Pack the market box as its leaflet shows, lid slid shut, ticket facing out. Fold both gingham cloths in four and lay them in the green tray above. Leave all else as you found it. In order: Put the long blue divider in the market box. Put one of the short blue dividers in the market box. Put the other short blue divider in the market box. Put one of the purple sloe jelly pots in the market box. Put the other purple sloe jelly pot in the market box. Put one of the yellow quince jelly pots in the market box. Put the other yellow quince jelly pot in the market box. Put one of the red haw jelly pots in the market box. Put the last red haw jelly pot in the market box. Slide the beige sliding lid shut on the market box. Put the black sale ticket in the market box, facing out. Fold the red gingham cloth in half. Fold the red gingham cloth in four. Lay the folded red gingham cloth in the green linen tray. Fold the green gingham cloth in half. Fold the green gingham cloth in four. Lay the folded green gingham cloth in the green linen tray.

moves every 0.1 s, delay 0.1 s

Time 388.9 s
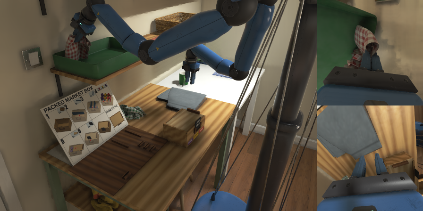C529 R548658602500600500569500427030e601617546 L401578544442574534436433537007e493575485

hold
hold
hold
hold
hold
L502501499
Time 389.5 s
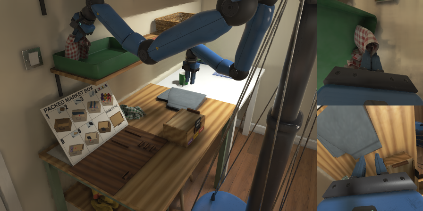C529 R548658602500600500569500427030e601617546 L401578543442574534436433537007e493575485

L504503498499500499500
L507506496
L509508494499500499500
L510510493499500498500
L511510492499500497500
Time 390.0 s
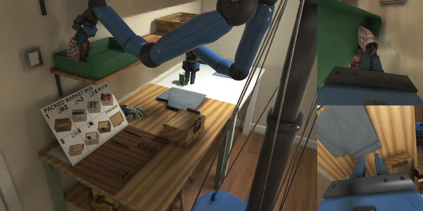C529 R548658602500600500569500427030e601617546 L404581541443575533435434538007e494577484

L512510491498500497500
L513511491498500496500
L512511491498500496500
L512512491497500496500
L512513491497500496500
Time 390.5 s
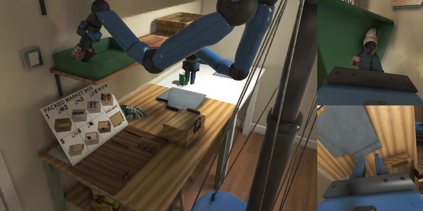C529 R548658602500600500569500427030e601617546 L411588537448580530431440540007e497583482

L511512492497500496500
L510512492497500495500
L510512492498500495500
L510512493498500496500
L509512493498500496500
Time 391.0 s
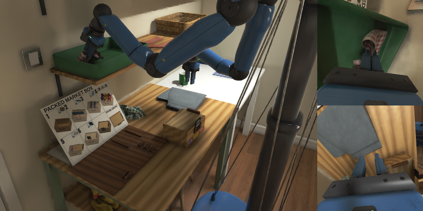C529 R548658602500600500569500427030e601617546 L417595532455585526426448543007e500586480

L508511494498500497500
L508510495498500497500
L507509496498501497500
L505508496498500497500
L504506496498500497500
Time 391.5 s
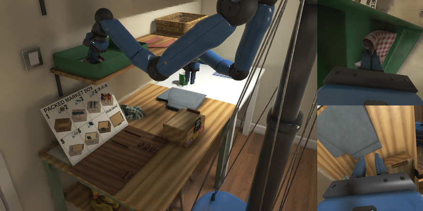C529 R548658602500600500569500427030e601617546 L421601530460589523424454545007e502589478

L503504498
hold
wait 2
L500500500500500500507
L501500499500500500514
L501499499500500499500
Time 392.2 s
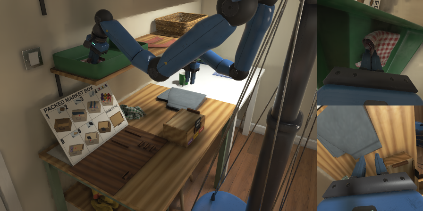C529 R548658602500600500569500427030e601617546 L422602529462590522423456546007e502590478

L501499499499500499521
L501499499499500499500
L503499499499500498508
L503499498498500497500
L504500498498500497500
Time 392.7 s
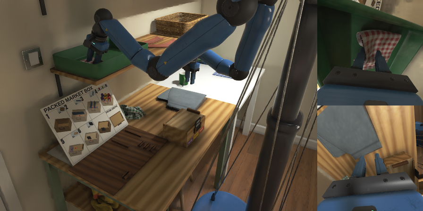C529 R548658602500600500569500427030e601617546 L423602528465591521422459547032e501589478

L505500497498500497500
L506499496498500496500
L506499496498500496500
L506499496498500496505
L507499496497500496500
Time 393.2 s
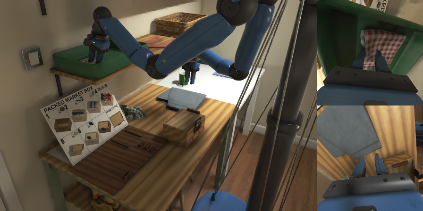C529 R548658602500600500569500427030e601617546 L426602526471594517419466548032e500587479

L507498496498500497500
L507496496499500498500
L506493496
L505489497501500502497
L506485498502500504500
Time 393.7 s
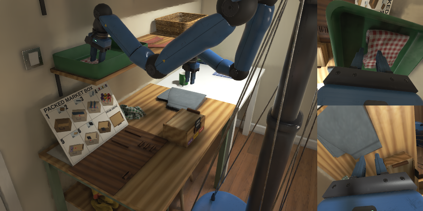C529 R548658602500600500569500427030e601617546 L429599524474595515418470549037e500587479

L507484498503500505500
L507483498504500506507
L507482498504500507500
L508481497505500508500
L510482497506500509500
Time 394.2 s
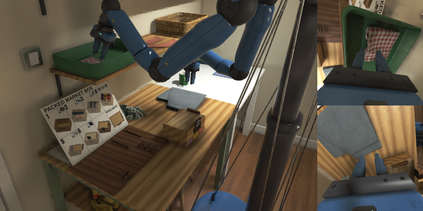C529 R548658602500600500569500427030e601617546 L433590523463590521422457546034e503590478

L511483497506500509500
L512484496505500509500
L514485495505500509500
L515487495505500508500
L514489495504500507500
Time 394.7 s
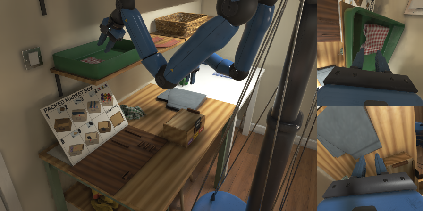C529 R548658602500600500569500427030e601617546 L440581521448580531431440541034e509597475

L511492496503500506500
L507495498502500504500
L503497499
hold
hold
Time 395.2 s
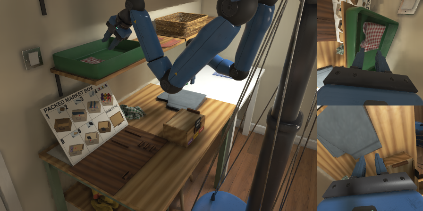C529 R548658602500600500569500427030e601617546 L444578520442574534436433538034e514600473

hold
L504500498502499500500
L510501496504498500500
L517501494506497501500
L524501492508497501500
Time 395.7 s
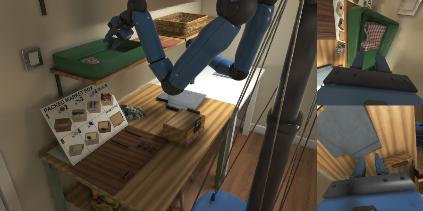C529 R548658602500600500569500427030e601617546 L447578519441573536436431534034e515602472

L530502491510496501500
L533504491512494501500
L532507493512493499500
L528510497512493497500
L522514504511492495500
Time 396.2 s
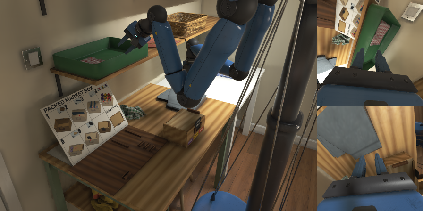C529 R548658602500600500569500427030e601617546 L463581515437564543434426512034e530611464

L518517509510491493500
L515520513510491491500
L513521515510491490500
L512521516510491490500
L513521515510491490500
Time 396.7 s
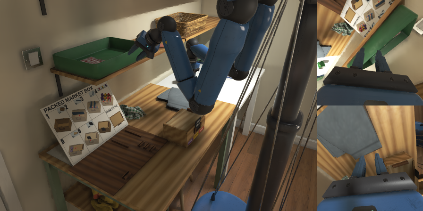C529 R548658602500600500569500427030e601617546 L472591521438565545423437485034e542615458

L514522515510491490500
L513521515510491491500
L512521516510490490500
L512522518510490490503
L511523520509490490500
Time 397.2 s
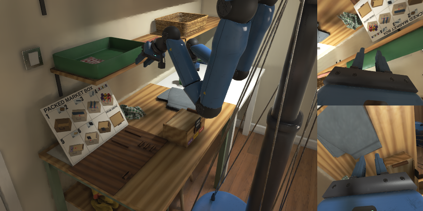C529 R548658602500600500569500427030e601617546 L479603530442567547419458460034e548617454

L510524522508490490497
L508525525508490490500
L507526527507489490493
L506527528507489490500
L506527529507489490500
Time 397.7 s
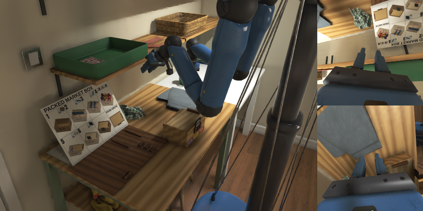C529 R548658602500600500569500427030e601617546 L484617544445570545424481438030e549616456

L506527529507489490500
L507526528507489490500
L507526528507489490503
L506526528506490490500
L505523524506491491500
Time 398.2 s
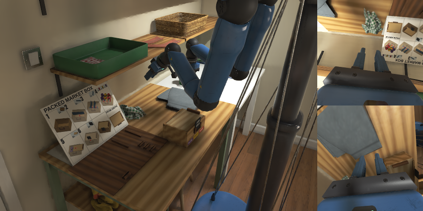C529 R548658602500600500569500427030e601617546 L487633560450575543438503422030e547615464

L504518520505492493500
L503513514504494495495
L503508509502497496500
L502504504501499498500
L501501501501500500505
